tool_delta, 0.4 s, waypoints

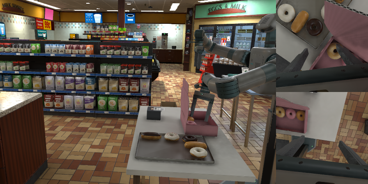R 495 216 1897, 0 100 0, 6 0 100, 128. L 407 494 1418, -20 97 -15, -63 0 78, 104. Base. Camera 630, 0 23 97, 100 -2 0

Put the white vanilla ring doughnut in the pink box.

R500500500500500500500 L575385529501486497499 B500500500
